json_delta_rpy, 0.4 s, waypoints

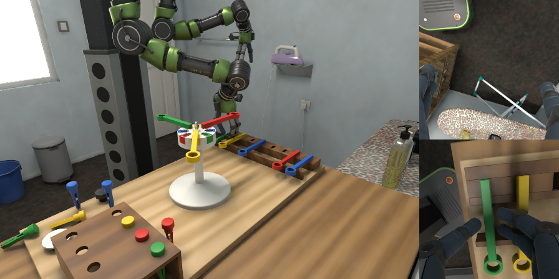R 374 -58 65, 4 10 -99, 91 -42 -1, 19, tips 0 -19 145, 12 18 147, -12 17 147. L 330 382 260, 0 0 -100, 17 99 0, 126, tips 0 75 145, 12 -74 147, -12 -74 147. Base. Camera 655 -944 449, -34 85 -41, 93 36 -3

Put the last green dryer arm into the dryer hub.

{"right": {"position": {"x": 0.1, "y": 0.4, "z": -7.2}, "rotation": {"roll": 0.2, "pitch": -0.2, "yaw": 0.1}, "grip": 0.14, "thumb": {"thumb_x": 0.0, "thumb_y": 0.7, "thumb_z": -0.1}, "index": {"index_x": 0.0, "index_y": -0.7, "index_z": -0.1}, "middle": {"middle_x": 0.0, "middle_y": -0.1, "middle_z": 0.0}}, "left": {"position": {"x": -0.1, "y": -0.2, "z": 0.1}, "rotation": {"roll": 0.1, "pitch": -0.1, "yaw": 0.0}}, "base": {"forward": 0.3, "left": 0.2, "turn_left": 0.0}}
